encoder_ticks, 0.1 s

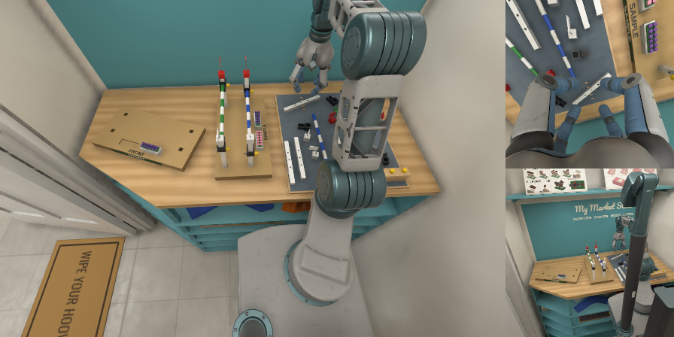R joints 22 -22 22 83 0 75 -26, 630 -61 155, -1 0 -100, 90 44 -1, 56, tips 0 -37 158, 37 0 158, 0 38 158, -38 0 157. Torso joints 578. Base. Camera 7 160 673, 50 -3 -87, -5 -100 0
2300,1793,2301,2998,2049,2897,1756,56,0,-37,158,37,0,158,0,38,158,-38,0,157,578,0,0,2048

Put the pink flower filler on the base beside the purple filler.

2337,1831,2366,2936,2058,2890,1674,56,0,-37,158,37,0,157,0,38,158,-37,0,157,578,0,0,2048
